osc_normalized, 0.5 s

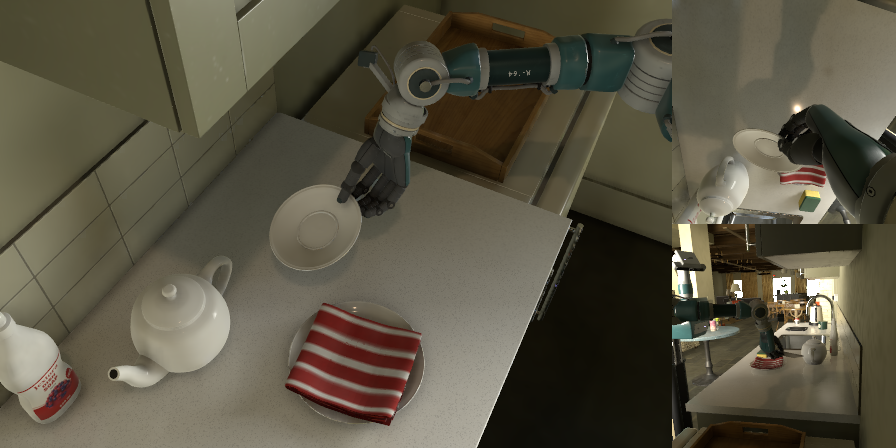R 617 -189 144, 38 79 -48, -21 -43 -88, 0, tips 16 53 121, 21 66 125, 4 66 124, -13 64 121, -27 67 109. Camera 296 398 869, 32 -56 -76, -87 -49 -1

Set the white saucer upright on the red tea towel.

[-0.451, 0.446, -0.030, 0.049, -0.002, 0.483, 1.00, 0.000, 0.000, 0.000, 0.000, 0.000, 0.000, 0.000, 0.000, 0.000, 0.000, 0.000, 0.000, 0.000, 0.000, 0.000]
